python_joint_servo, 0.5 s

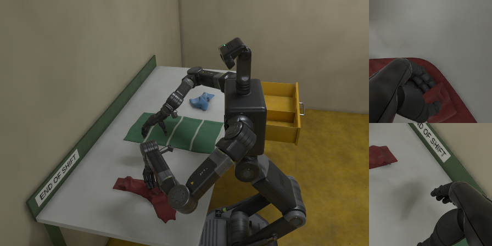R joints 75 48 -84 126 40 -71 65, 446 -113 932, 9 3 -100, 95 30 9, 96, tips 15 -12 123, 21 106 124, 4 106 125, -12 106 122, -28 104 102. L joints 51 35 -59 105 59 -101 -4, 384 178 836, -28 53 -80, -38 70 60, 24, tips 15 -28 124, 21 -67 125, 4 -66 125, -13 -65 122, -28 -67 109. Torso joints 300. Base. Camera 101 1240 1932, 11 -82 -56, -99 -10 -5
right.servo_j([1.315, 0.841, -1.461, 2.190, 0.694, -1.233, 1.139])
right.gripper.move(0.096)
right.move_thumb(0.015, -0.012, 0.123)
right.move_index(0.021, 0.106, 0.124)
right.move_middle(0.004, 0.106, 0.125)
right.move_ring(-0.012, 0.106, 0.122)
right.move_little(-0.028, 0.104, 0.102)
left.servo_j([0.888, 0.614, -1.031, 1.832, 1.028, -1.769, -0.073])
left.gripper.move(0.024)
left.move_thumb(0.015, -0.028, 0.124)
left.move_index(0.021, -0.067, 0.125)
left.move_middle(0.004, -0.066, 0.125)
left.move_ring(-0.013, -0.065, 0.122)
left.move_little(-0.028, -0.067, 0.109)
torso.move(0.300)
base.move(0.000, 0.000, 0.000)

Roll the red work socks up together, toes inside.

right.servo_j([1.314, 0.841, -1.462, 2.192, 0.692, -1.234, 1.140])
right.move_index(0.021, 0.106, 0.125)
right.move_middle(0.004, 0.107, 0.125)
left.servo_j([0.858, 0.640, -0.921, 1.907, 1.070, -1.611, -0.080])
left.gripper.move(0.040)
left.move_thumb(0.015, -0.017, 0.124)
left.move_index(0.021, -0.077, 0.125)
left.move_middle(0.004, -0.077, 0.125)
left.move_ring(-0.013, -0.078, 0.122)
left.move_little(-0.027, -0.080, 0.109)
